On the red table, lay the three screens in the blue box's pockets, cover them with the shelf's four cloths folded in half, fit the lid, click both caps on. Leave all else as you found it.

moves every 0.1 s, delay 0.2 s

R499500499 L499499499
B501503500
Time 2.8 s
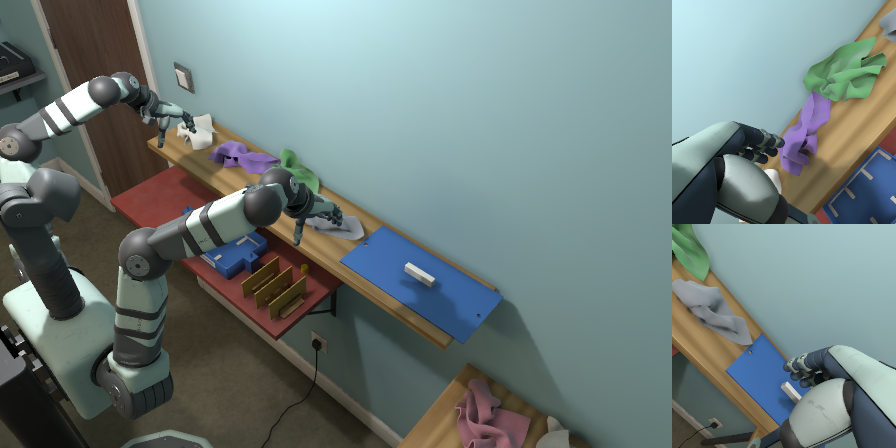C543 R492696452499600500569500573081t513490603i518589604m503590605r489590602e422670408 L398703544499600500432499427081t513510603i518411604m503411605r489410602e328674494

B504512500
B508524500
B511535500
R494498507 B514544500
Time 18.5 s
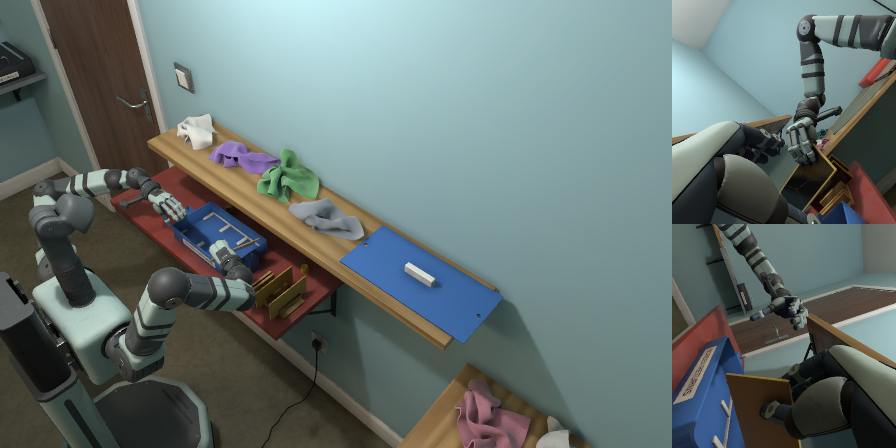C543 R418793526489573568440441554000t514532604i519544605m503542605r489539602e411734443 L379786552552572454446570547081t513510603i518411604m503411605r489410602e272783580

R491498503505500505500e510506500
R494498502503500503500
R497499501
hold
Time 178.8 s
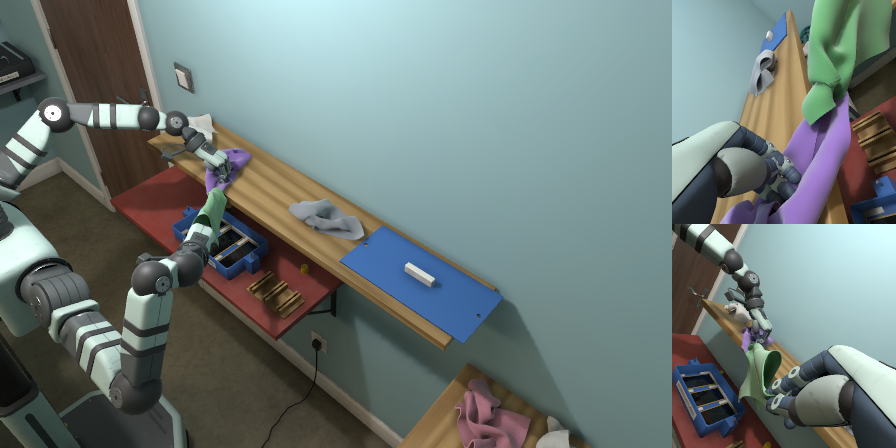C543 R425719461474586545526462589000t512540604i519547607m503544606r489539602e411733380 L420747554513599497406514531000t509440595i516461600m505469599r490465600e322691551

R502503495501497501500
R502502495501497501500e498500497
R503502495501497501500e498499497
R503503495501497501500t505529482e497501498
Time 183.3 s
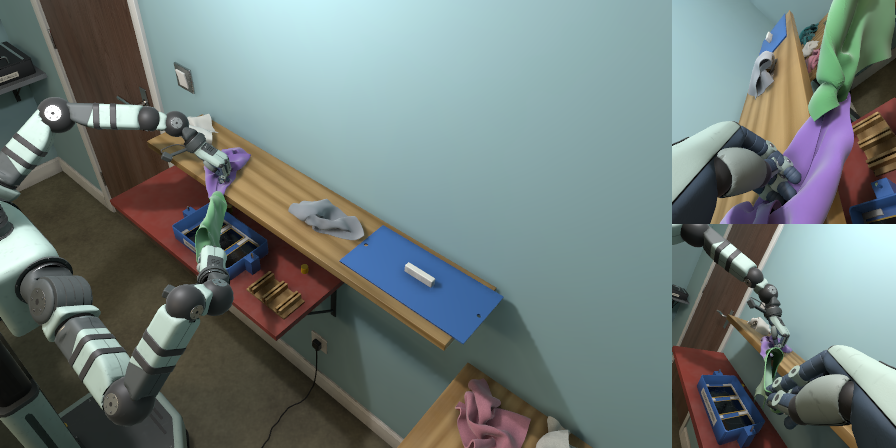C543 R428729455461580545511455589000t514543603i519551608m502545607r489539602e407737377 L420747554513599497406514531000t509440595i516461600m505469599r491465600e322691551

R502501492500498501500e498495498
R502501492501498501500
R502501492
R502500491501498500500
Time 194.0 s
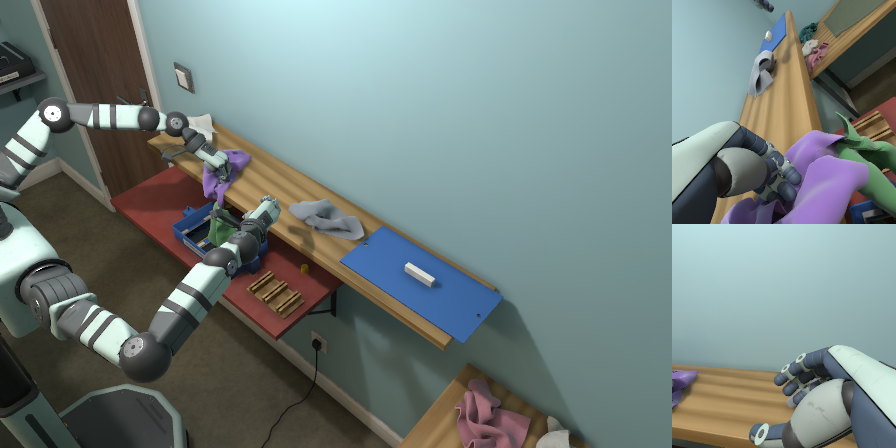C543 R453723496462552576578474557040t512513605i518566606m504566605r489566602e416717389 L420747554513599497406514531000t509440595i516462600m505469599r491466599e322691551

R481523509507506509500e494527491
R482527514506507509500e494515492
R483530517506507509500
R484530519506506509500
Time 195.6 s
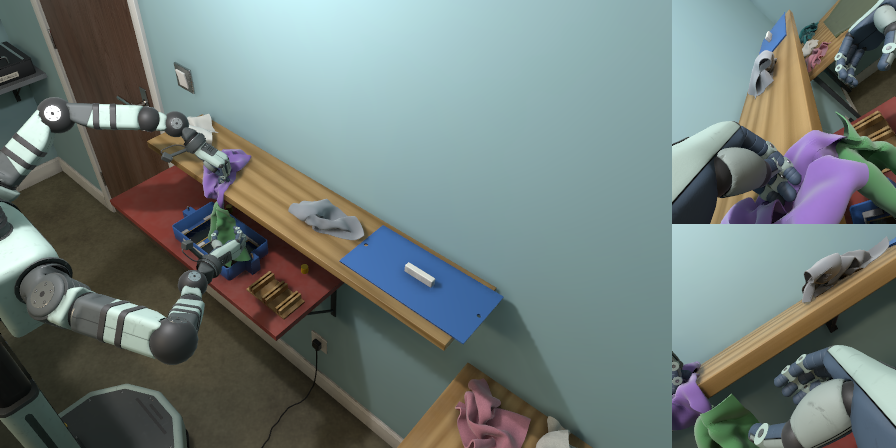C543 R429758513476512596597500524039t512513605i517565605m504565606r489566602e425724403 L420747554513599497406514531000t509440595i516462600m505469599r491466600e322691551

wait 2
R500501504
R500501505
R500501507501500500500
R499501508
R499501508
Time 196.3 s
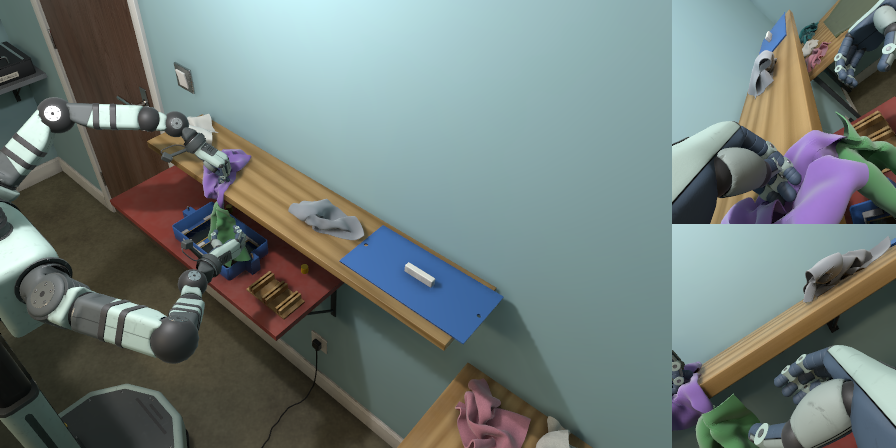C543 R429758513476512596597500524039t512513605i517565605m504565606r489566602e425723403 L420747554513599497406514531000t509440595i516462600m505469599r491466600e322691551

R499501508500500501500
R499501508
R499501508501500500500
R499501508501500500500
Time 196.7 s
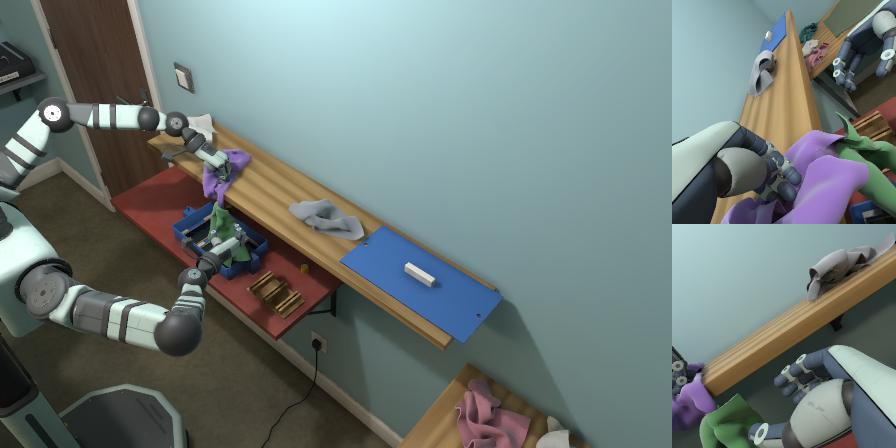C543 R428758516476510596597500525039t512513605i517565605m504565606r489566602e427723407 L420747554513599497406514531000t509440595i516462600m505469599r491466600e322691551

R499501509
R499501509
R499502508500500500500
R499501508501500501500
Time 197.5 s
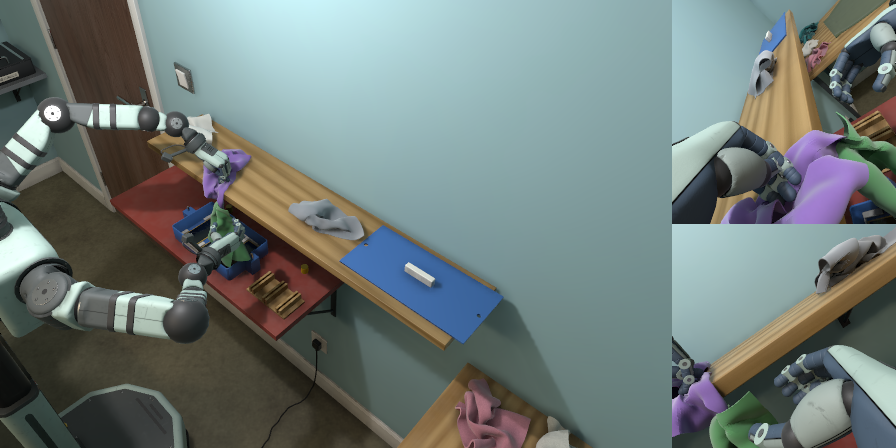C543 R427758521475508597597500525039t512513605i517565605m504565606r489566602e429723414 L420747554513599497406514531000t509440595i516462600m505469599r491466600e322691551

R499501508
R500501508
R499501508500500500500
R499501508
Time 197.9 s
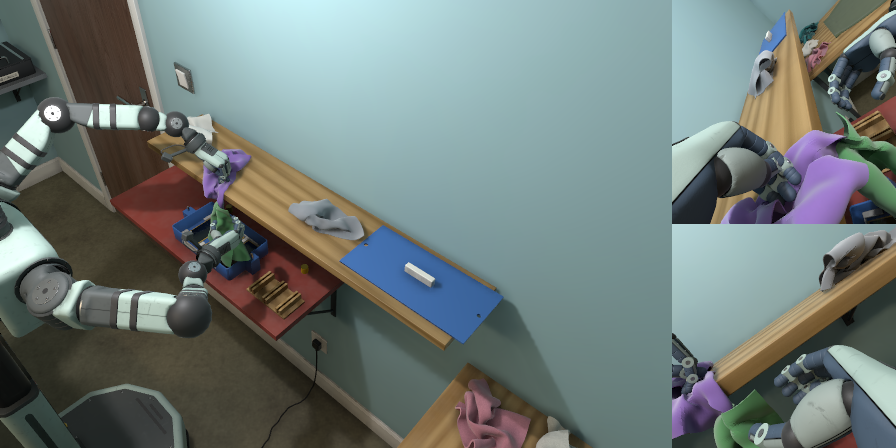C543 R427758523475507597597500525039t512513605i517565605m504565606r489566602e430723418 L420747554513599497406514531000t509440595i516462600m505470599r491466600e322691551

R499501508501500500500
R499501508
R499501508
R499501508
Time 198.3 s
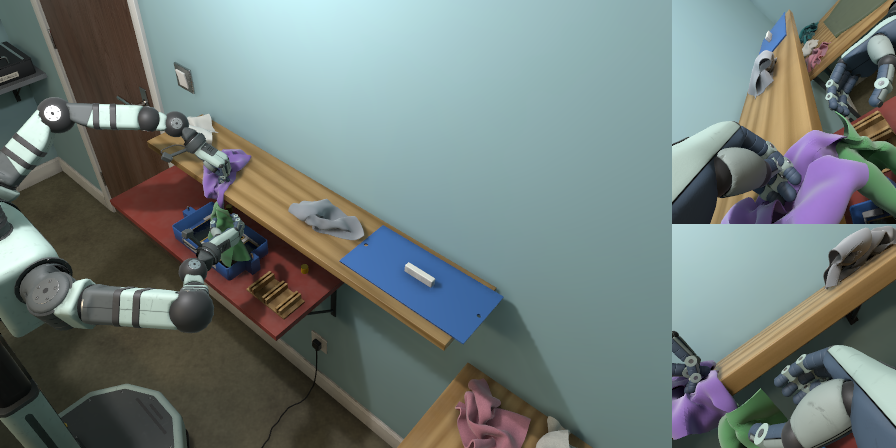C543 R426758526475506597597500525039t512513605i517565605m504565606r489566602e430723421 L420747554513599497406514531000t509440595i516462600m505469599r491466600e322691551

R499501508501500501500
R499501508
R499501508
R499501508
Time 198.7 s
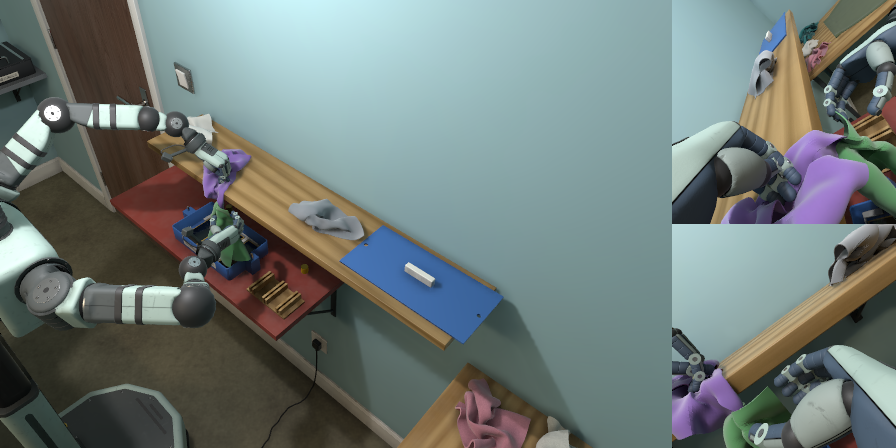C543 R425758528475504597597500525039t512513605i517565605m504565606r489566602e430724424 L420747554513599497406514531000t509440595i516462600m505470599r491466600e322691551

R499502508501500500500
R499502508
R499501508
R499500508 Li500506498
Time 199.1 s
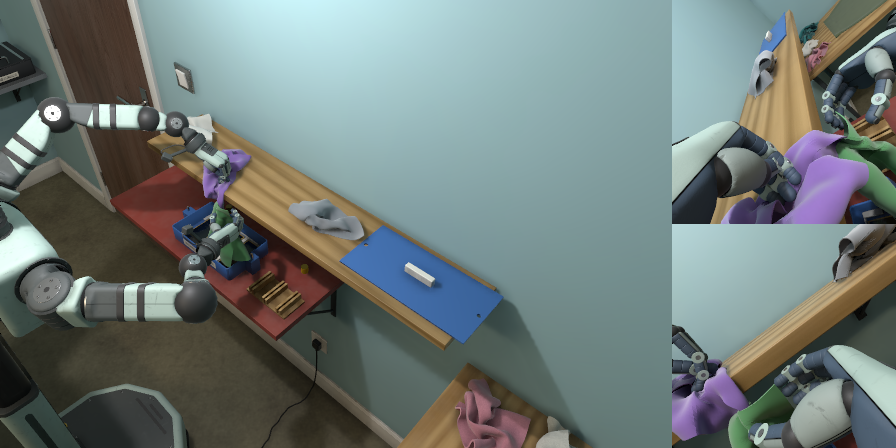C543 R425758530475503597597500525039t512513605i517565605m504565606r489566602e431724427 L420747554513599497406514531000t509440595i516462600m505470599r491466600e322691551

R499501508
R499501508501500500500
R499501508
R499502508
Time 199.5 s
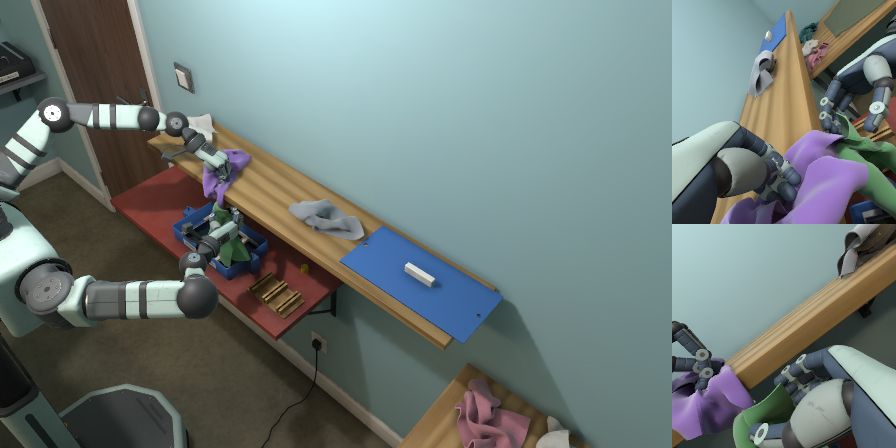C543 R424758533475503597597500525039t512513605i517565605m504565606r489566602e431724430 L420747554513599497406514531000t508440595i516462599m505469599r491466600e322691551

R499501508500500501500
R499501508
R499501508501500500500
R499501508
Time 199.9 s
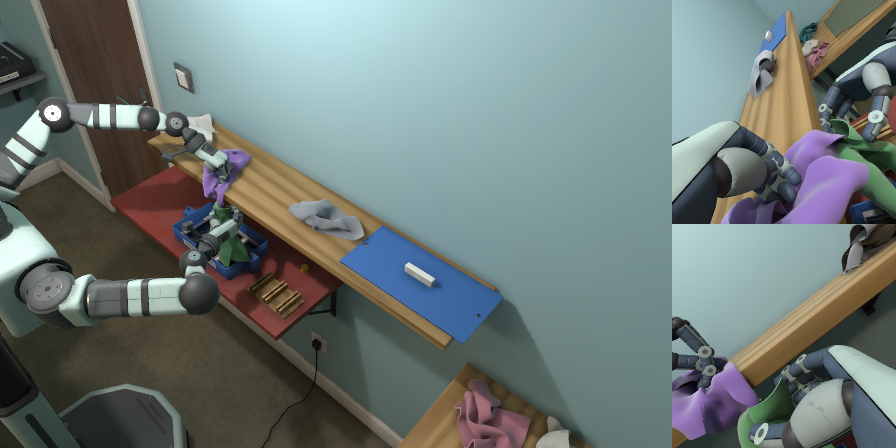C543 R424758535475501597597500525039t512513605i517565605m504565606r489566602e431725433 L420747554513599497406514531000t509440595i516462599m505470599r491466599e322691551

R499501507
R499501506
R500501505
hold
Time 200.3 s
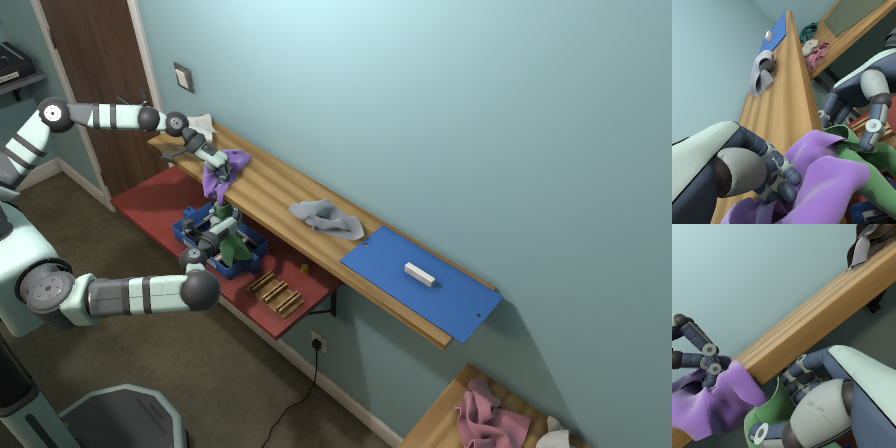C543 R423758538475500597597500525039t512513605i517565605m504565606r489566602e431726435 L420747554513599497406514531000t509440595i516462599m505470599r491466599e322691551

hold
hold
hold
hold
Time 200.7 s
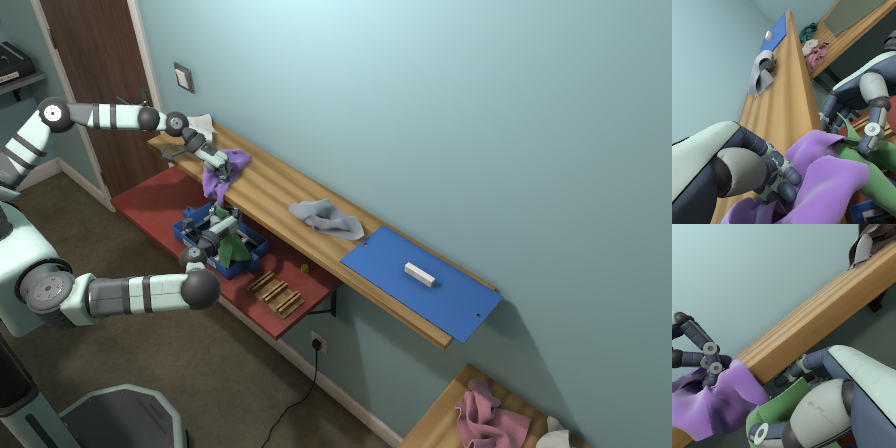C543 R423758538475500597597500525039t512513605i517565605m504565606r489566602e431726436 L420747554513599497406514531000t509440595i516462599m505470599r491466599e322691551

hold
hold
hold
hold
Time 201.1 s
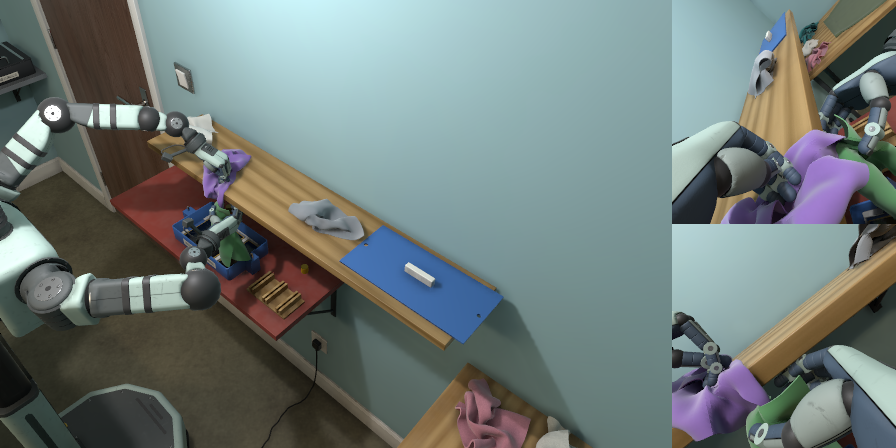C543 R423758538475500597597500525039t512513605i517565605m504565606r489566602e431726436 L420747554513599497406514531000t509440595i516462599m505470599r491466599e322691551

hold
hold
hold
hold
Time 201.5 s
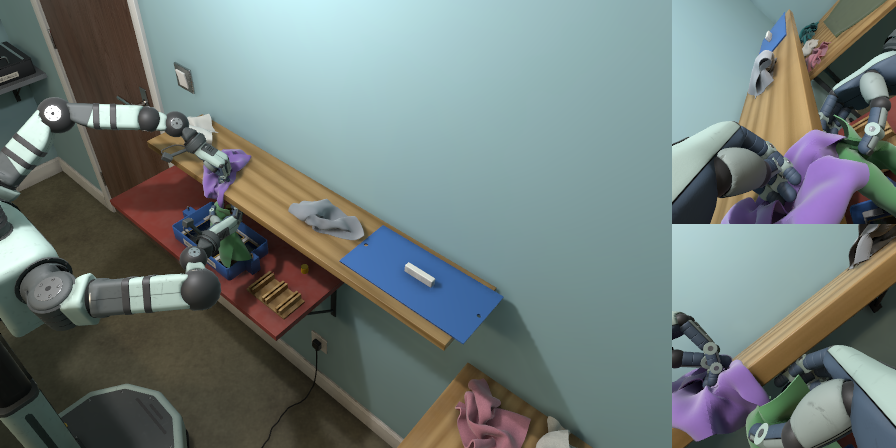C543 R423758538475500597597500525039t512513605i517565605m504565606r489566602e431725436 L420747554513599497406514531000t509440595i516462599m505470599r491466599e322691551

hold
hold
hold
R499501504t500502500i500498500m500498500r500498500
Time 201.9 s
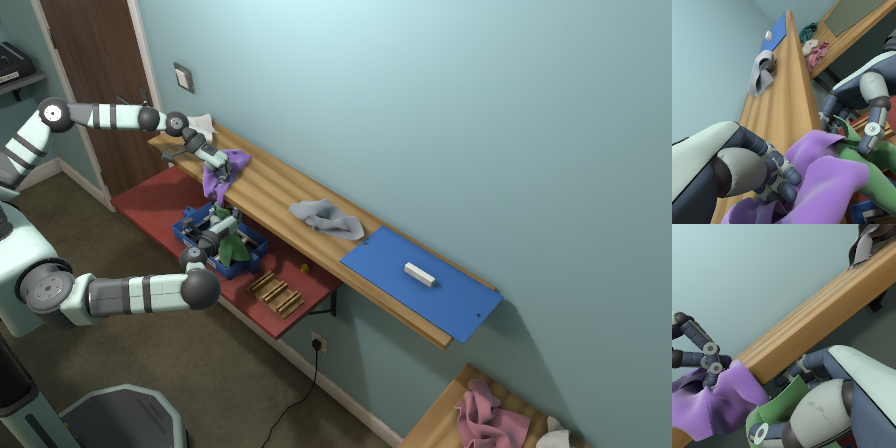C543 R423758538475500597597500525039t512513605i517565605m504565606r489566602e431726436 L420747554513599497406514531000t509440595i516462599m505470599r491466599e322691551

R499501505t500505500i500495500m500494500r500495500
Rt500505500r500495500
Rt500505500i500495500m500494500r500495500
Rt500505500i500495500m500494500r500495500
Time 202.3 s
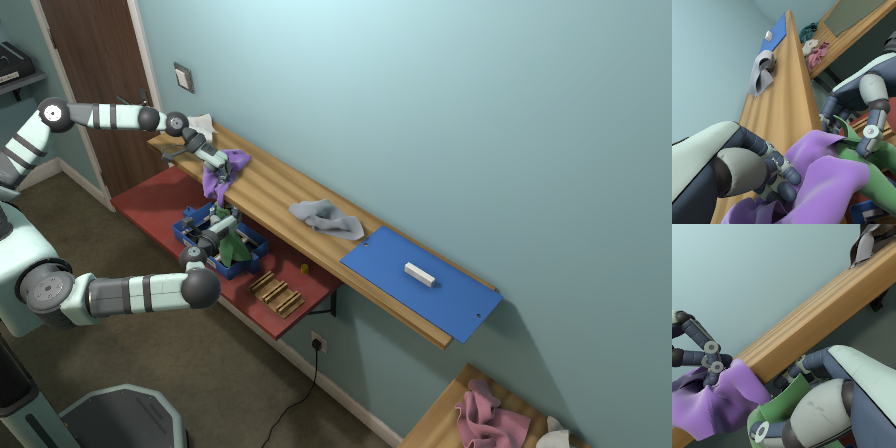C543 R423758539475500597597500525033t512516605i517562605m504562606r489563602e431726437 L420747554513599497406514531000t509440595i516462599m505470599r491466599e322691551

Rt500505500i500495500m500494500r500495500
Rt500505500i500495500m500494500r500495500
Rt500505500i500495500m500494500r500494500
Rt500505500i500495500m500494500r500494500
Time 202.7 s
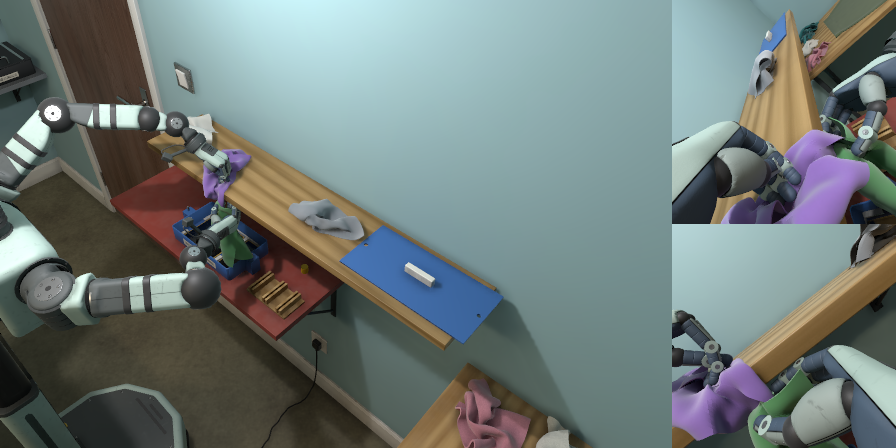C543 R423758539475500597597500525021t513521605i517556605m504554606r489557602e431726437 L420747554513599497406514531000t509440595i516462599m505470599r491466599e322691551

Rt500505500i500495500m500494500r500494500
Rt500506500i500495500m500494500r500494500
Rt500506500i500494500m500494500r500494500
Rt500506500i500494500m500494500r500494500
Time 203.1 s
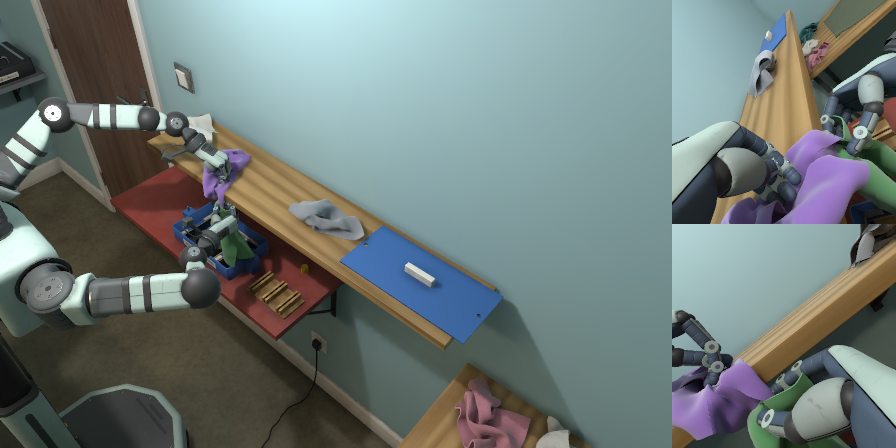C543 R423758539475500597597500525010t513527605i517550606m504547606r489550602e431726437 L420747554513599497406514531000t509440595i516462599m505470599r491466599e322691551

Rt500506499i500493499m500494499r500494500
Rt500507500i500493499m500494499r500494500
Rt500506499i500492498r500495499
Rt500504499
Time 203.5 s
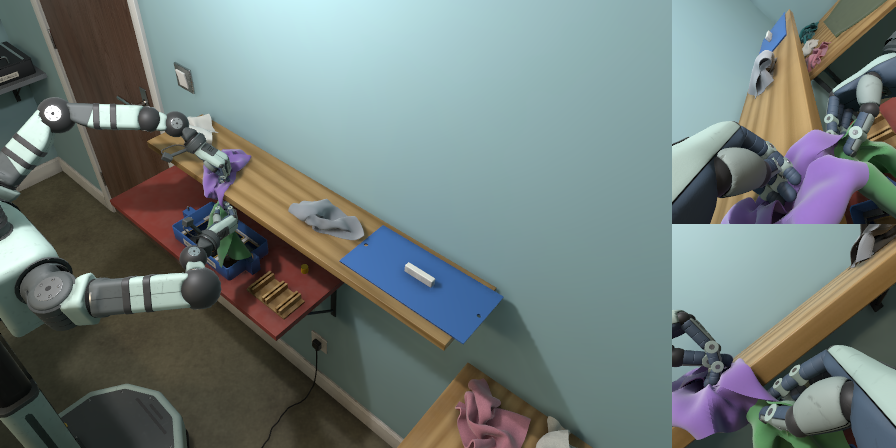C543 R423758539475500597597500525002t512530606i518546606m504542607r489542603e431726437 L420747554513599497406514531000t509440595i516462599m505470599r491466599e322691551

Rt502519493i499488496m501493496
Rt504532486i498483492m501490494
Rt505541479i497478489m501487492
hold
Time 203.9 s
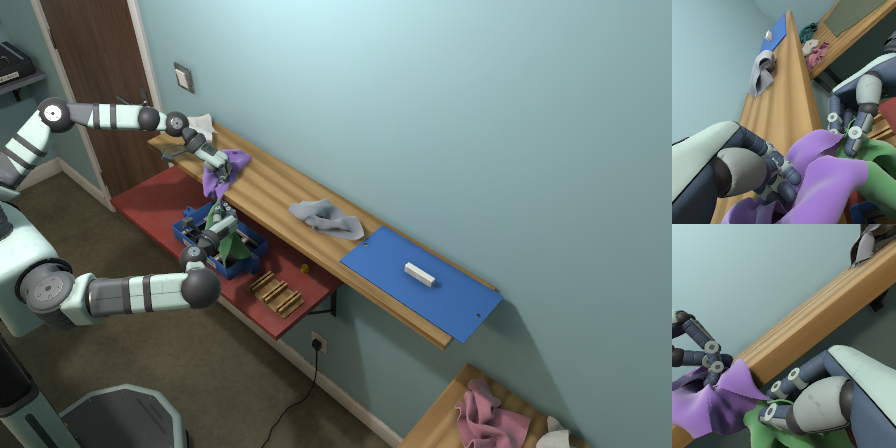C543 R423758539475500597597500525000t512529606i519544606m504541607r489539602e431726437 L420747554513599497406514531000t509440595i516462599m505470599r491466599e322691551

hold
hold
hold
hold
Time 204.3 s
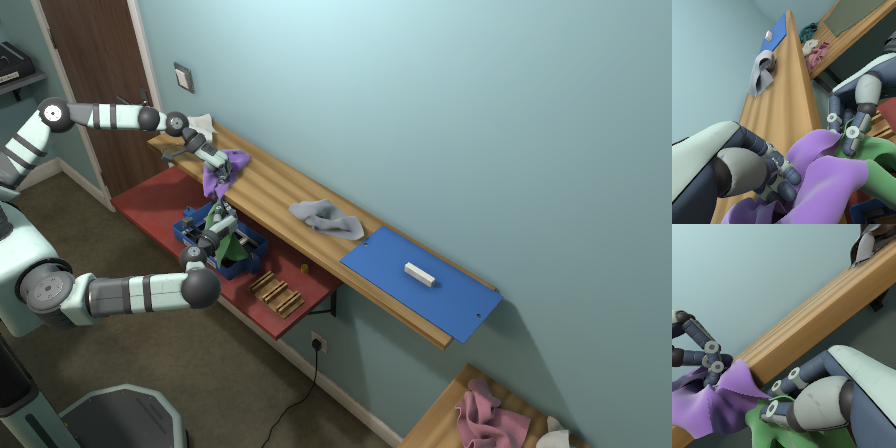C543 R423758539475500597597500525000t512531606i518545606m503541607r489539602e431726437 L420747554513599497406514531000t509440595i516462599m505470599r491466599e322691551

hold
hold
hold
hold
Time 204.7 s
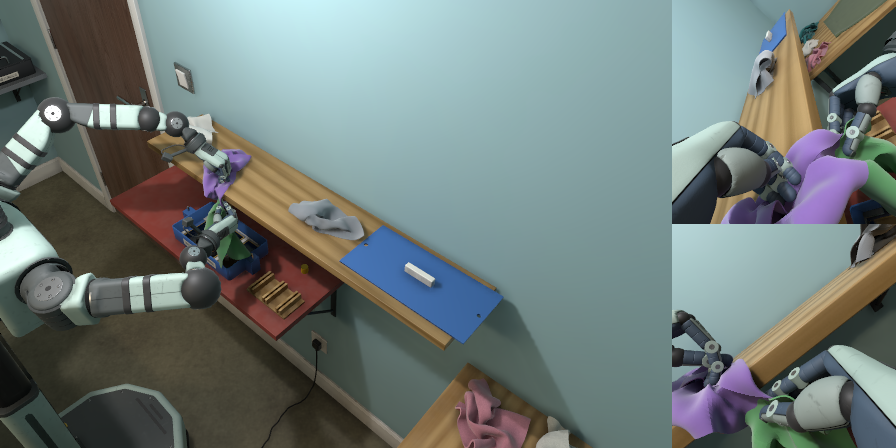C543 R423758539475500597597500525000t512531606i518545606m503542607r489539602e431726437 L420747554513599497406514531000t509440595i516462599m505470599r491466599e322691551

hold
hold
hold
hold
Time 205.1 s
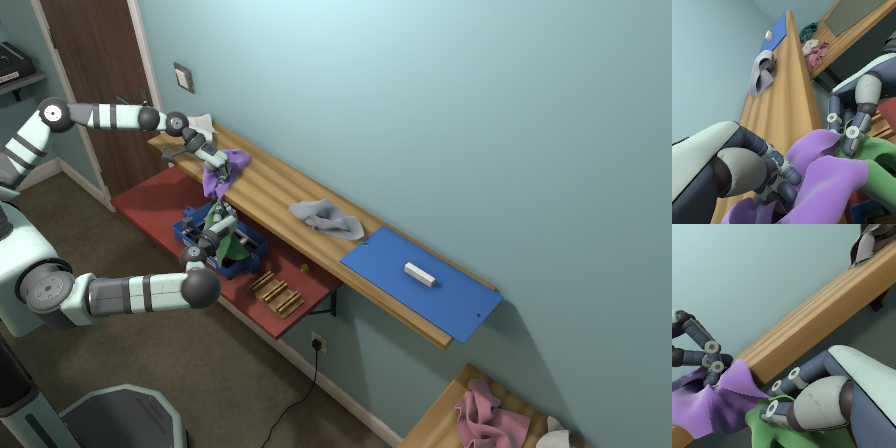C543 R423758539475500597597500525000t512531606i518545606m503542607r489539602e431726437 L420747554513599497406514531000t509440595i516462599m505470599r491466599e322691551

hold
hold
hold
hold
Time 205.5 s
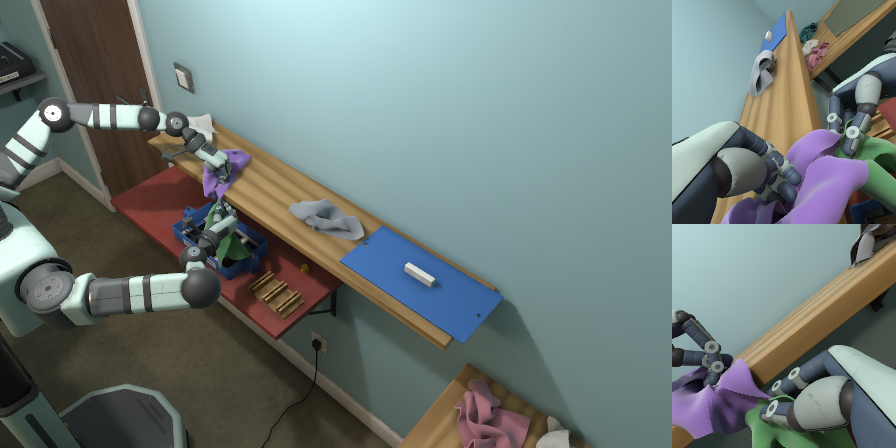C543 R423758539475500597597500525000t512531606i518545606m503542607r489539602e431726437 L420747554513599497406514531000t509440595i516462599m505470599r491466599e322691551

hold
hold
hold
hold
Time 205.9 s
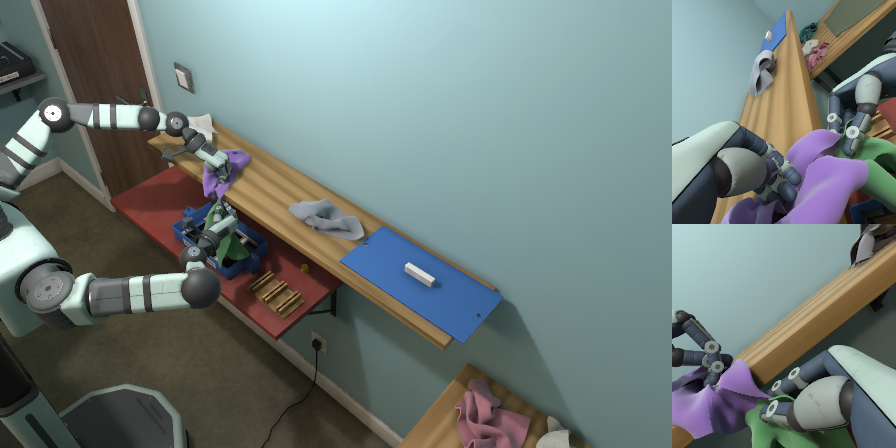C543 R423758539475500597597500525000t512531606i518545606m503542607r489539602e431726437 L420747554513599497406514531000t509440595i516462599m505470599r491466599e322691551

hold
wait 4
Rt504532484i498482492m501491494r500502501
Rt502513494i499498498m500505499r500507500
Rt500492499i500511500m499515500r499518500
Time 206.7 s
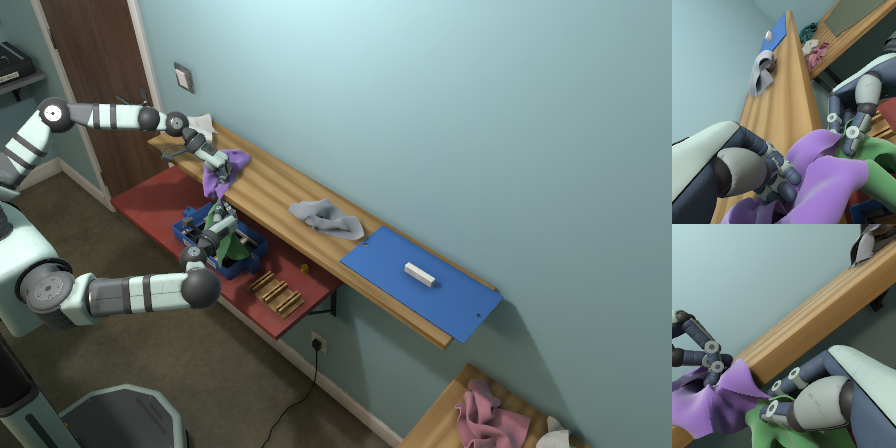C543 R423758539475500597597500525000t512531606i518545606m503542607r489539602e431726437 L420747554513599497406514531000t509440595i516462599m505470599r491466599e322691551

Rt500486499i500514500m499515499r499521501
Rt500483500i500516499m500512499r501514500
Rt500490500i500508499m500507499
Rt500497500i500502499
